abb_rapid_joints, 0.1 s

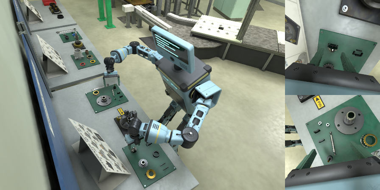R joints 96 81 -73 104 -71 71 -57, 462 -392 72, 13 45 -88, 96 -26 1, 110. L joints 109 36 -82 83 -96 94 -43, 578 222 67, 1 0 -100, -100 0 -1, 56. Torso joints 419. Base. Camera 900 770 1134, -40 -60 -69, -86 51 5
T_ROB_R: MoveAbsJ [95.8,81.0,-73.1,103.9,-70.6,71.2,-56.6], vmax, fine, tool0;
T_ROB_R: g_MoveTo 110.0;
T_ROB_L: MoveAbsJ [109.0,36.1,-81.7,83.4,-95.9,93.8,-43.5], vmax, fine, tool0;
T_ROB_L: g_MoveTo 55.7;
Set_torso [419.2];
Set_base [0.0,0.0,0.0];

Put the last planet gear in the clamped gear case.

T_ROB_R: MoveAbsJ [95.6,81.0,-73.2,103.8,-70.6,71.0,-56.7], vmax, fine, tool0;
T_ROB_L: MoveAbsJ [107.3,36.0,-84.0,83.0,-96.8,90.5,-43.5], vmax, fine, tool0;
Set_torso [420.3];
Set_base [-0.2,-0.1,0.0];
